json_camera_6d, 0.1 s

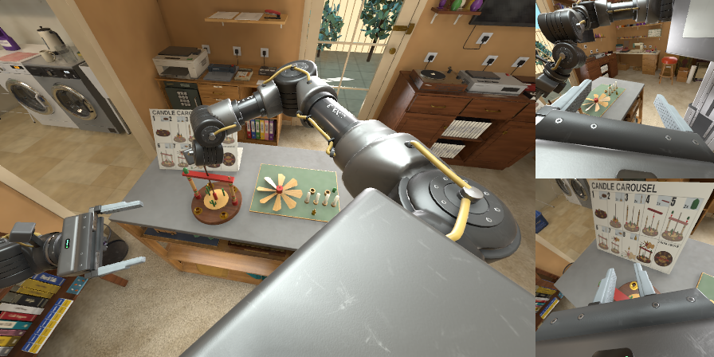R -254 -99 708, -44 -13 89, 84 -42 35, 33. L -281 113 412, 95 -19 25, 28 89 -37, 110. Base. Head -39 50. Camera 757, 0 -64 -77
{"right": {"position": [-0.254, -0.099, 0.708], "rotation": [-0.327, -0.898, -0.294, 0.838, -0.419, 0.349], "gripper": 0.033}, "left": {"position": [-0.281, 0.113, 0.412], "rotation": [0.152, -0.422, -0.894, 0.276, 0.886, -0.371], "gripper": 0.110}, "base": [0.000, 0.000, 0.000], "head": [-0.689, 0.870]}

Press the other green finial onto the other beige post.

{"right": {"position": [-0.211, -0.124, 0.716], "rotation": [-0.395, -0.853, -0.341, 0.738, -0.516, 0.435], "gripper": 0.033}, "left": {"position": [-0.281, 0.114, 0.412], "rotation": [0.152, -0.421, -0.894, 0.276, 0.887, -0.371], "gripper": 0.110}, "base": [0.000, 0.000, 0.000], "head": [-0.689, 0.870]}
